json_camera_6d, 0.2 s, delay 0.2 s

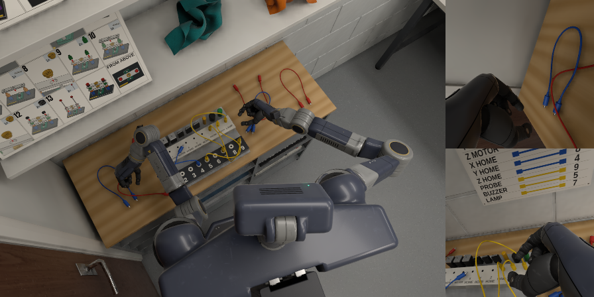R 73 -112 1341, -73 40 55, -27 -91 30, 11, tips 15 28 124, 15 66 126, 6 43 74, -10 41 66, -21 39 60. L -337 130 1349, 14 74 66, 96 -26 9, 11, tips 15 -28 124, 15 -66 126, 6 -43 74, -10 -41 66, -21 -39 60. Base. Camera 1444, 1 -32 -95
{"right": {"position": [0.073, -0.112, 1.341], "rotation": [-0.622, -0.073, -0.780, -0.273, -0.913, 0.302], "gripper": 0.011, "thumb": [0.015, 0.028, 0.124], "index": [0.015, 0.066, 0.126], "middle": [0.006, 0.043, 0.074], "ring": [-0.010, 0.041, 0.066], "little": [-0.021, 0.039, 0.060]}, "left": {"position": [-0.337, 0.130, 1.349], "rotation": [-0.231, -0.619, 0.750, 0.963, -0.255, 0.086], "gripper": 0.011, "thumb": [0.015, -0.028, 0.124], "index": [0.015, -0.066, 0.126], "middle": [0.006, -0.043, 0.074], "ring": [-0.010, -0.041, 0.066], "little": [-0.021, -0.039, 0.060]}, "base": [0.000, 0.000, 0.000]}

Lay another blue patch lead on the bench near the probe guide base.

{"right": {"position": [0.073, -0.112, 1.341], "rotation": [-0.621, -0.073, -0.780, -0.273, -0.913, 0.302], "gripper": 0.011, "thumb": [0.015, 0.028, 0.124], "index": [0.015, 0.066, 0.126], "middle": [0.006, 0.043, 0.074], "ring": [-0.010, 0.041, 0.067], "little": [-0.021, 0.039, 0.060]}, "left": {"position": [-0.376, 0.165, 1.351], "rotation": [-0.387, -0.414, 0.824, 0.862, -0.479, 0.164], "gripper": 0.011, "thumb": [0.015, -0.029, 0.125], "index": [0.014, -0.066, 0.125], "middle": [0.006, -0.043, 0.074], "ring": [-0.010, -0.041, 0.065], "little": [-0.021, -0.039, 0.060]}, "base": [0.000, 0.000, 0.000]}
